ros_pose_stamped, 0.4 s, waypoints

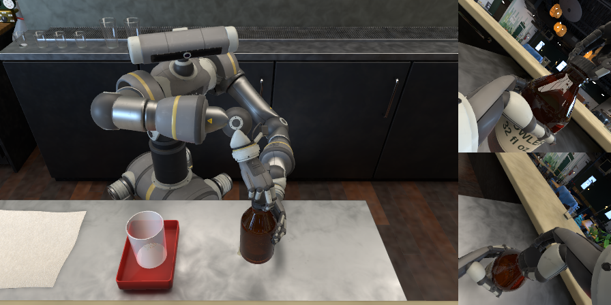R 755 -218 207, 1 0 -100, 97 -24 1, 35, tips 12 15 104, 20 63 106, 5 63 105, -8 36 47, -18 35 42. L 755 -211 101, 0 -100 -8, -100 0 0, 81, tips 13 12 102, 18 -91 103, 3 -89 106, -11 -89 103, -23 -83 88. Camera 1132 -704 838, -56 55 -62, 71 71 0
right_pose: {position: {x: 0.7553, y: -0.2178, z: 0.2074}, orientation: {x: 0.786, y: 0.618, z: 0.001, w: 0.003}}
right_gripper: {position: 0.0355}
right_thumb: {thumb_x: 0.0121, thumb_y: 0.0148, thumb_z: 0.1043}
right_index: {index_x: 0.0204, index_y: 0.0627, index_z: 0.1056}
right_middle: {middle_x: 0.0048, middle_y: 0.0631, middle_z: 0.1053}
right_ring: {ring_x: -0.0083, ring_y: 0.0356, ring_z: 0.0468}
right_little: {little_x: -0.0184, little_y: 0.0353, little_z: 0.0424}
left_pose: {position: {x: 0.7551, y: -0.2106, z: 0.1007}, orientation: {x: 0.520, y: -0.521, z: 0.480, w: 0.478}}
left_gripper: {position: 0.0806}
left_thumb: {thumb_x: 0.0127, thumb_y: 0.0122, thumb_z: 0.1024}
left_index: {index_x: 0.0178, index_y: -0.0913, index_z: 0.1033}
left_middle: {middle_x: 0.0034, middle_y: -0.0887, middle_z: 0.1056}
left_ring: {ring_x: -0.0107, ring_y: -0.0888, ring_z: 0.1027}
left_little: {little_x: -0.0235, little_y: -0.0834, little_z: 0.0883}

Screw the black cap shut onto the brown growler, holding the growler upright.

right_pose: {position: {x: 0.7551, y: -0.2177, z: 0.2074}, orientation: {x: 0.798, y: 0.603, z: 0.001, w: 0.004}}
right_gripper: {position: 0.0205}
right_thumb: {thumb_x: 0.0151, thumb_y: 0.0458, thumb_z: 0.0943}
right_index: {index_x: 0.0177, index_y: 0.0445, index_z: 0.1006}
right_middle: {middle_x: 0.0048, middle_y: 0.0460, middle_z: 0.0993}
right_ring: {ring_x: -0.0091, ring_y: 0.0362, ring_z: 0.0471}
right_little: {little_x: -0.0178, little_y: 0.0345, little_z: 0.0430}
left_pose: {position: {x: 0.7555, y: -0.2103, z: 0.1007}, orientation: {x: 0.522, y: -0.519, z: 0.479, w: 0.479}}
left_gripper: {position: 0.0744}
left_thumb: {thumb_x: 0.0091, thumb_y: -0.0070, thumb_z: 0.1045}
left_index: {index_x: 0.0172, index_y: -0.0775, index_z: 0.1065}
left_middle: {middle_x: 0.0043, middle_y: -0.0747, middle_z: 0.1065}
left_ring: {ring_x: -0.0105, ring_y: -0.0817, ring_z: 0.1044}
left_little: {little_x: -0.0231, little_y: -0.0796, little_z: 0.0902}
